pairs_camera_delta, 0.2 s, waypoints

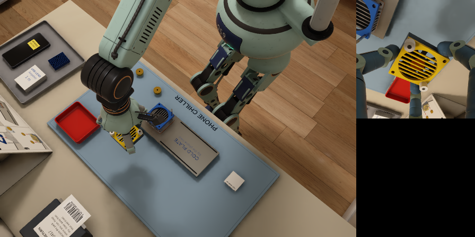R -129 37 843, 1 45 89, -69 65 -32, 60, tips 0 -32 146, 35 20 146, -36 21 146. Base. Camera 888, -1 -46 -89

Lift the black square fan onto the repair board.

position x=-15 y=+28 z=+23 rotation rx=-0.4 ry=-0.3 rz=+0.2 grip=-15 thumb thumb_x=+0 thumb_y=+8 thumb_z=-2 index index_x=-14 index_y=-6 index_z=-4 middle middle_x=+13 middle_y=-6 middle_z=-3 | base forward=+0 left=+0 turn_left=+0.0
